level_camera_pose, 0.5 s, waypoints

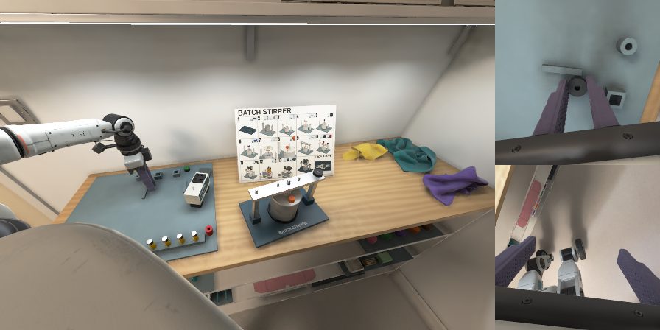R 393 234 6, 0 100 0, 53 0 -85, 128. L -387 487 457, 0 100 0, -44 0 90, 29. Base. Head 33 40. Camera 1363, 0 64 77, 100 0 0
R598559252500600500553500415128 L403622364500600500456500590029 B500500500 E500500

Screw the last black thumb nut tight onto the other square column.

R598558251 L417607359500600500433500574000
